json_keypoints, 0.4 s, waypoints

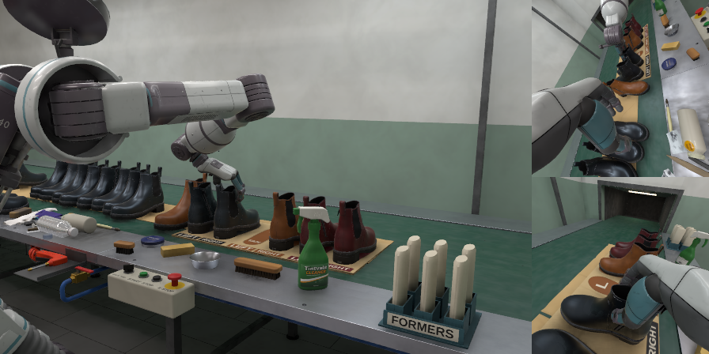R 759 54 897, 41 7 -91, 25 -97 4, 39, tips 20 27 153, 29 84 154, 5 89 155. L 443 539 1062, 20 17 -96, -67 74 -1, 60, tips 21 -17 153, 30 -98 155, 6 -98 154. Base. Camera -403 -1236 1253, 71 68 -16, 69 -72 1
{"right": {"points": [709.2, 44.7, 1005.8, 751.1, 82.2, 895.7, 766.1, 24.8, 897.9], "thumb": [19.7, 26.9, 152.9], "index": [29.4, 84.2, 154.2], "middle": [5.3, 89.0, 154.6]}, "left": {"points": [419.1, 518.2, 1177.3, 416.4, 568.3, 1061.2, 470.4, 508.9, 1062.1], "thumb": [21.4, -17.5, 153.1], "index": [29.6, -98.0, 154.8], "middle": [5.8, -98.4, 154.3]}, "base": [0.0, 0.0, 0.000]}

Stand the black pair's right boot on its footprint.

{"right": {"points": [709.2, 44.7, 1007.8, 750.6, 83.8, 897.6, 766.4, 23.2, 899.9], "thumb": [19.8, 25.8, 152.9], "index": [29.7, 86.5, 154.4], "middle": [5.4, 91.3, 154.8]}, "left": {"points": [419.5, 518.3, 1177.0, 416.9, 568.3, 1060.8, 470.7, 509.0, 1061.7], "thumb": [21.3, -17.3, 153.2], "index": [29.5, -97.7, 154.9], "middle": [5.9, -98.4, 154.0]}, "base": [0.1, 0.0, 0.000]}
